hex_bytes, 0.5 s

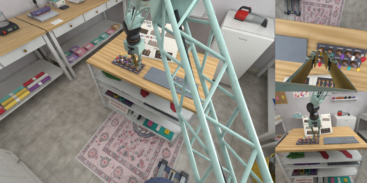R -4 704 802, 9 98 15, -86 0 52, 25. Camera 778, 0 80 60, 100 0 0

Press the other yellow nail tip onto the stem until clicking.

78A7FF763800800800DA7
